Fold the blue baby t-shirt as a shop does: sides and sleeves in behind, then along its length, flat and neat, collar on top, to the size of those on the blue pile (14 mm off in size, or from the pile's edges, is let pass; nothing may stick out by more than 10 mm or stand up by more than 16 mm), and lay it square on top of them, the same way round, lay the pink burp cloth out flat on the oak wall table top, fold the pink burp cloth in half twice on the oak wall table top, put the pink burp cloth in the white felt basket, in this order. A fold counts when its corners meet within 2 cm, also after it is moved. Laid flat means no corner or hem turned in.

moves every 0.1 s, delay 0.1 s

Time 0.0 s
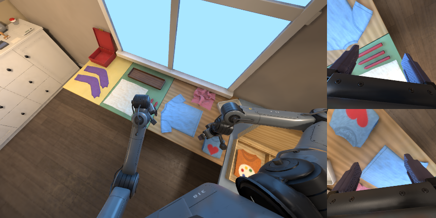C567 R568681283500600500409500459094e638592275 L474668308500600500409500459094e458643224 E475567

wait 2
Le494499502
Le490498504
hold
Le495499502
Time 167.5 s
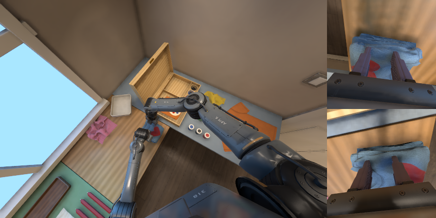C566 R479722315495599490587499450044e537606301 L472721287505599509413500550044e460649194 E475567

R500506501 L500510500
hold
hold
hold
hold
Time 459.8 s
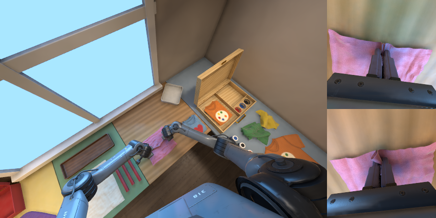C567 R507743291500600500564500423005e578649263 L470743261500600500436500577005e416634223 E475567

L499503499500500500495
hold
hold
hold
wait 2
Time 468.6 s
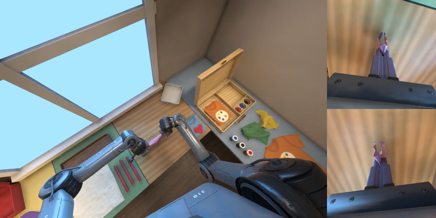C566 R503708290500600500563500423002e557648234 L465708259500600500436500577003e405619221 E475567

hold
hold
hold
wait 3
R500502500 L500502500
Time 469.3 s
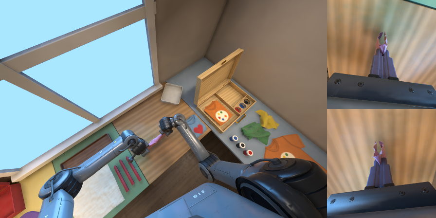C566 R503708290500600500563500423002e557648234 L465708259500600500436500577003e405619221 E475567

R501504500 L500504500501500501500
R501505500500500501500e514500503 L501505499
R501505499501500501500e518500503 L502505498
R502506497502500501500e518501506 L502506497501500501500
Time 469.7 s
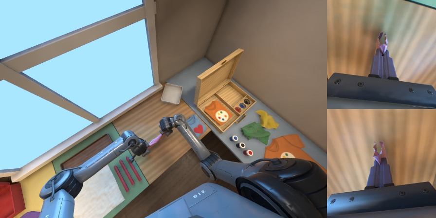C567 R504715296500600500564500423002e563653242 L466715265499600501436499577003e406624227 E475567

R502507498e518500508 L502507497
R503508497501500502500e519499509 L503508496502500501500
R503508496502500502500 L503508496502500502500
R505508495502500502500 L505508494502500502500
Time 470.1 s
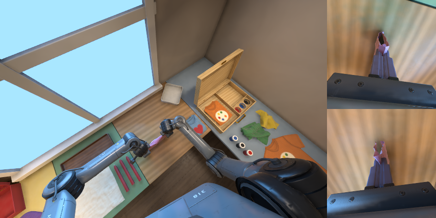C567 R504718295498600503564504423002e572653246 L467718263497600503436496577003e407627226 E475567

R506508493503500503500 L506507493503500502500
R508508491503500503500 L508508491503500503500
R510509489503500503500 L509509490503500503500
R510510489503500503500 L509510489504500503500
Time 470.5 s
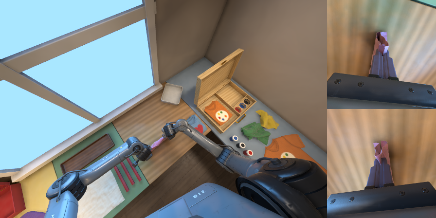C567 R507721292494600507563509423002e585651250 L470722260494600507436491576003e410629224 E475567

R510510488503499503500 L510510488504500503500
R510511487504499503500 L511511487504500503500
R511513487505500504500 L511513487504500503500
R512514486504500505500 L511514485504501504500
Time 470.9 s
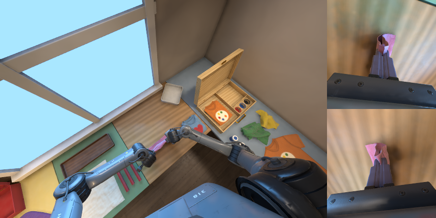C567 R511726287491599512564515424002e596647254 L474726255490599512436484575003e412632222 E475567

R513514485504500504500 L512514485505500504500
R512513486505500504500 L512514486505500504500
R511513487505500504500 L511513486504500504500
R511512488504500504500 L511512488504500503500
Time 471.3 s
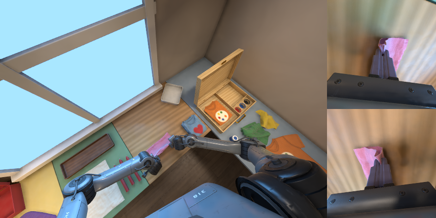C567 R517733279484597519562525426002e608640260 L479733248483597519438474574003e418636221 E475567

R510511489504500504500 L510511488504500503500
R509510489504500503500 L508510489504500503500
R509509490504500503500 L508509490504500503500
R507508492504501503500 L507508492504500503500
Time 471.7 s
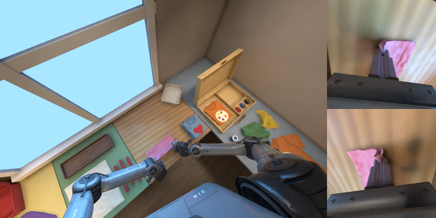C567 R522737274479595525561533428002e611638261 L484737243479594525439467572003e424638223 E475567

R506507494504501503500 L507507493503500503500
R505505494503500502500 L505505494502500502500
R505504495502500501500 L504503495502500501500
R504503496501500501500 L503503496502500501500
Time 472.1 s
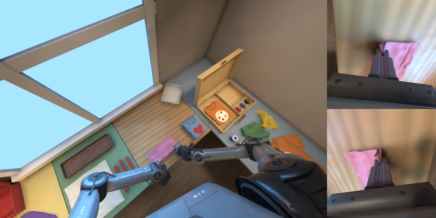C567 R524740272476592529559538429002e611638260 L486740240476593529440462571003e427640223 E475567

R502502497501500501500 L502503497501500501500
R502502498501500501500 L502502497501500501500
R501502498 L501501498
hold
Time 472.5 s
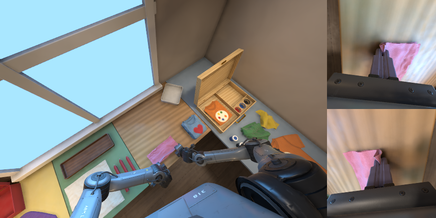C567 R525741270474592531559540430002e612638259 L487741239474592531441460570003e429640224 E475567

hold
R499499501500500500524 L499499501500500501523
R498498502 L498498502
R497498504 L497498504500500500500
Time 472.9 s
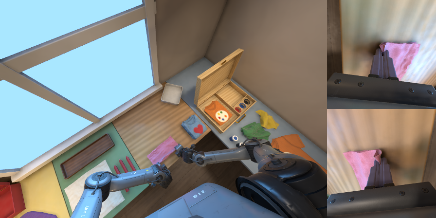C567 R525741270474592531559540430002e612638259 L487741239474591531441459570003e430640223 E475567

R496498505 L496498505
R497498504 L496498504
R499498501
R501499498 L502499498
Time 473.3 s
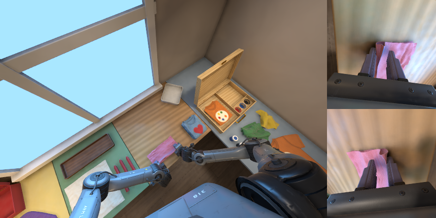C567 R524740272474592531558540430026e611638259 L486740241474591531441459570026e428640223 E475567

R504499496 L505498495
R506498493 L506498494
R506497492 L506497493
R505496493 L506496493
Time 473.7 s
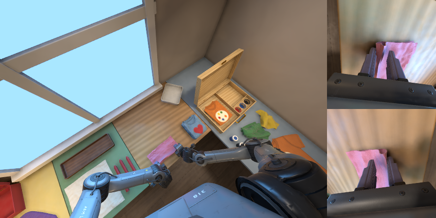C567 R525739270474592531559540430026e613637259 L487740239474591531441459570026e429640223 E475567

R505495493 L506495493
R506492493 L506492493
R507489493 L506489493
R505488494 L505488494
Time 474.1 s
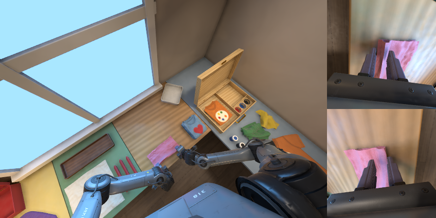C567 R528736267474592531558540430026e616635258 L490736235474591531441459570026e429642219 E475567

R503488496499500499500 L503488496498500499500
R500489499495500496500 L501488498495500496500
R497490501491500493500 L499489501492500493500e485500484
R495490505490500492500 L495490506490500491500e485500482
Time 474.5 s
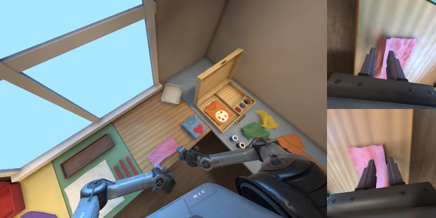C567 R529732265477593528560536428026e618633259 L492732234476593528440464571026e426643215 E475567

R493490508490500492500 L493491508490500491500e487501479
R492491510491500492500 L491492509491500493500
R491492511492500493500 L491492510492500494500
R492493511493500494500 L491494511493500494500
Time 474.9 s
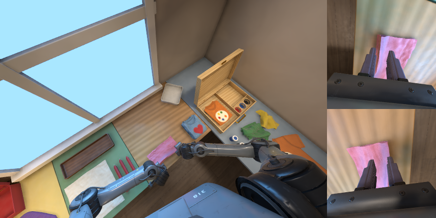C567 R526727268488598514563518424026e615636257 L489727237489598513437482575026e421643206 E475567

R493495509494499494500 L491495510495500495500
R495498505496499496500 L494497506497500498500
hold
R502500499 L502500500
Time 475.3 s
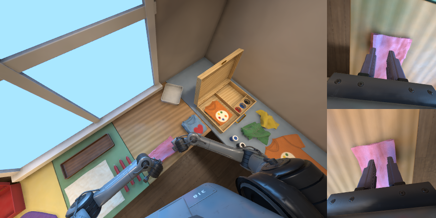C567 R523725272495600506564507423026e604645247 L485725241495600505436493577026e420644203 E475567

hold
hold
hold
R500500498499503500500 L499500503500503499500
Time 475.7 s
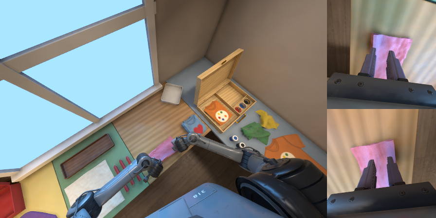C567 R523725272496600505564507423026e604645247 L485725241495600505436493577026e420644203 E475567

R501500496499506500503 L498500506500506499503
R500500495499507500500 L496500508500507499500
R501500495499508500506 L498500508499508498506
R500500494498509500500 L497500509499509498500
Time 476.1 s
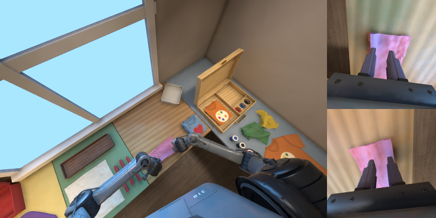C567 R524725271496600504557506418026e604645243 L485725243497600505443494582026e418642206 E475567

R500500493498509500509 L497500509499509499510
R499500493499509500500 L497501510499509499500
R499500493499510500503 L498501510499510498503
R499501493499511500500 L498500511500511499500
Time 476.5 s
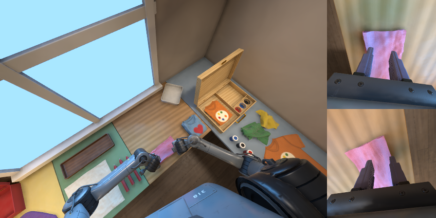C567 R524725268497600502546504412035e603646240 L484725247500600504454496588036e417641210 E475567

R499501493498511501503 L498500510500511499503
R499501492498511501500 L499501511499511499500
R497501492499512500504 L499501511499512499503
R497501493499512500500 L500500511499512499500
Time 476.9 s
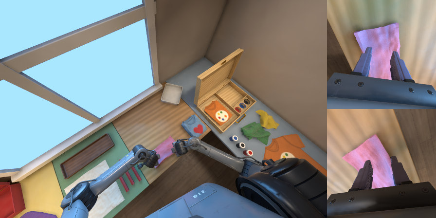C567 R523725264496600500528501404045e603646234 L483726252502600503471498596045e416638215 E475567

R497501493499512501503 L500501511499512499503
R497501492499513501500 L501501511499513499500
R496501492499513500503 L501501510499513499503
R494501493500513500500 L502501510500513499500
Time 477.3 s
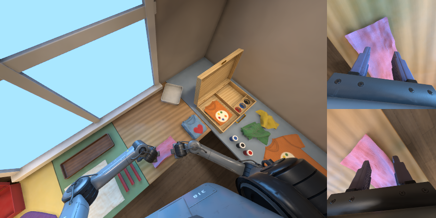C567 R522726261495600500509500400051e603646231 L483726257504600501491500600051e417636221 E475567

R494501493500513501503 L502501510500513499504e503493514
R495501494500513501500 L503501511500513500500
R494501494500513501503 L503501510500513500503
R494502494500513500500 L503502508500513499500
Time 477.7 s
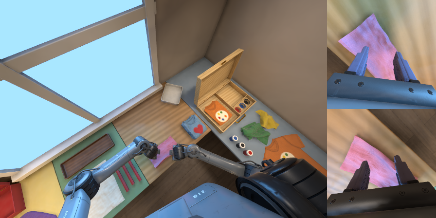C567 R519727258494600500489500401058e603646232 L484727262505600500511500599058e419634227 E475567

R493502494500513500503 L504502508500514499503
R493502495500514501500 L504502509500514500500
R494503496500514501504 L505502508500513500503
R494503496500513500500 L505503506500513499500
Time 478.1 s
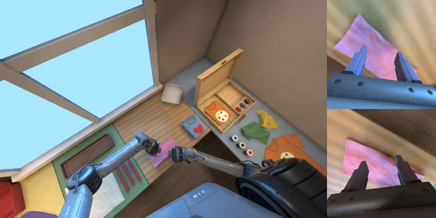C567 R516727256494600501471500404060e602646232 L485728265505600498529500596061e421632230 E475567

R492503496500512500500 L504503506500513500500
R492503497501512500500 L504503506500512500500
R493503497501512500500 L505503506500512500500
R494503498500512500500 L504503505500512500500
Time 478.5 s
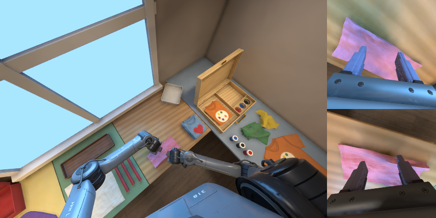C567 R513729254494600503453500412064e600647233 L488729268506600497547500588064e424631234 E475567

R493503498500512501500 L505503504499511500500
R493503499500511501500 L505503503499511500500
R494503499500510500500 L505503503500511499500
R494503499500510500500 L503503503500510499500
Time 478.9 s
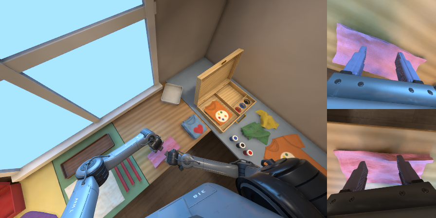C567 R510730254495600504436500423064e597648233 L490730270505600495564500577064e428630239 E475567

R494503499500510500500 L503503502500509500500
R496502500500509500500 L504503502500509500500
R497502500500507500500 L503502501500508500500
R497501500500504500500 L502501501
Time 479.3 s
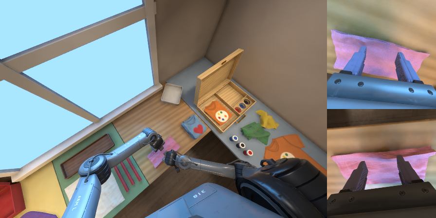C567 R508732253495600505426500432064e595649233 L491732271505600495573500568064e431629240 E475567

L500500500500501500500
L500500500
hold
R500500500
R496500498
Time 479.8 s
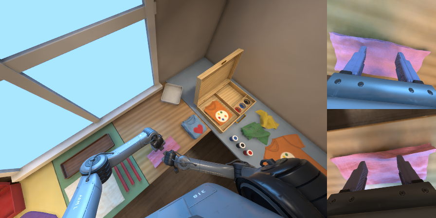C567 R507732253495600505424500435064e594649233 L492732271505600494576500565064e431629241 E475567

R492501495
R489501494499500499500
R489501493
R487502493
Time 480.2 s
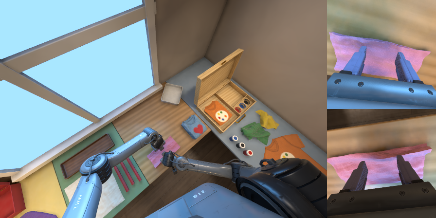C567 R504732251496600504424500435064e591650234 L492732271505600494576500565064e431629241 E475567

R487503493499500499500
R486503492
R485504491499500499500
R485505491
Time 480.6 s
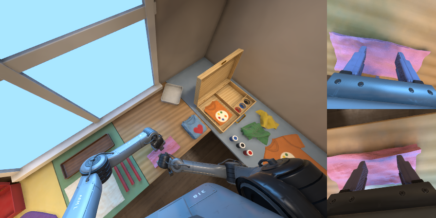C567 R498733248497600503424500435064e585652234 L492732271505600494576500565064e431629241 E475567

R484507491
R486508492
R488509493
R493509495 L500500500
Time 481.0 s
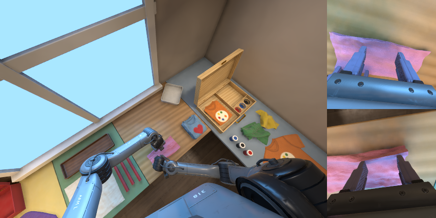C567 R492736244498600503424500435064e578653235 L492732271505600494576500565064e431629241 E475567

R498508497
R502506497
R504506496
R505506495
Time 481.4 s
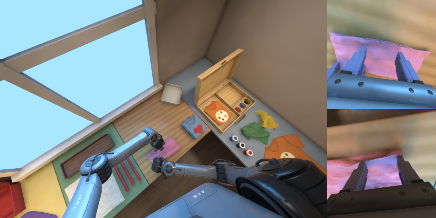C567 R490740243498600503424500435064e576653234 L492732271505600494576500565064e431629241 E475567

R505505494
R505503494
R505503495
R503502497
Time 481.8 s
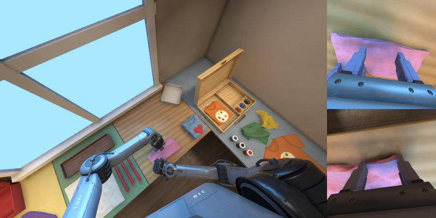C567 R492742240498600503424500435064e577653233 L492732271505600494576500565064e431629241 E475567

hold
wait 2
R500502500
hold
R501503499
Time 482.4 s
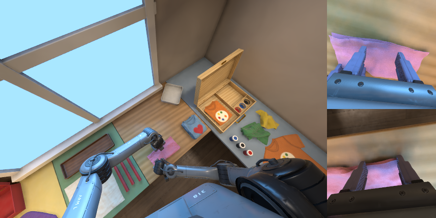C567 R493742239498600503424500435064e577653233 L492732271505600494576500565064e431629241 E475567

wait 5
R501504500
hold
hold
R501501500
R501498500
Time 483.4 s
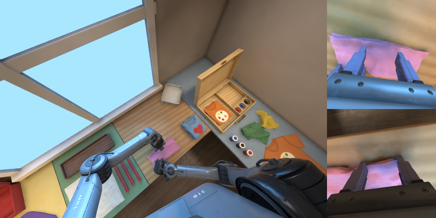C567 R493742240497600502424499435064e578653233 L492732271505600494576500565064e431629241 E475567

R500495500
R500492502
R501490503
R503490504
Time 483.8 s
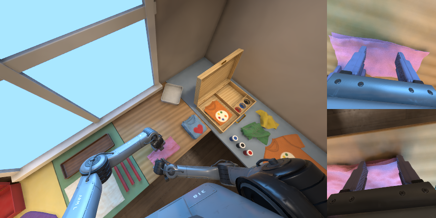C567 R493740240498600503424500435064e578653234 L492732271505600494576500565064e431629241 E475567

R507489508
R512488513
R516490516
R517494516
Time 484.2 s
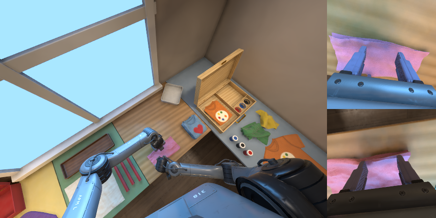C567 R498734245498600503424500435064e585652234 L492732271505600494576500565064e431629241 E475567

R515497513500500501500
R513499512501500501500
R512500510502500501500
R511500510
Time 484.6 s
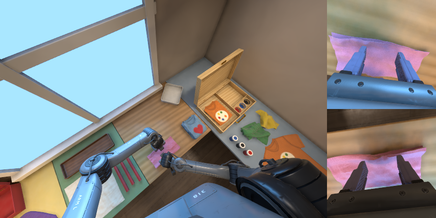C567 R504733250497600504424500435064e589651233 L492732271505600494576500565064e431629241 E475567

R509501508501500501500
R506501505
R504500503
hold
